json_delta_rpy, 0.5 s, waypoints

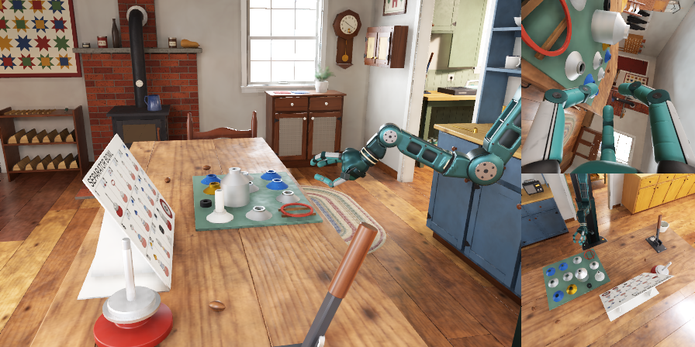R 616 -254 139, 76 -59 -27, -2 -43 90, 38, tips 0 -27 153, 23 13 152, -24 14 153. Base. Camera 938 976 525, -10 -95 -31, -99 11 0

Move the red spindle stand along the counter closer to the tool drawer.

{"arm": {"position": {"x": 74.8, "y": 122.0, "z": 34.6}, "rotation": {"roll": 30.2, "pitch": -16.1, "yaw": -9.9}, "grip": 0.26, "thumb": {"thumb_x": 0.0, "thumb_y": 0.1, "thumb_z": 0.0}, "index": {"index_x": 0.8, "index_y": 0.7, "index_z": 0.3}, "middle": {"middle_x": -0.2, "middle_y": 0.4, "middle_z": 0.1}}}
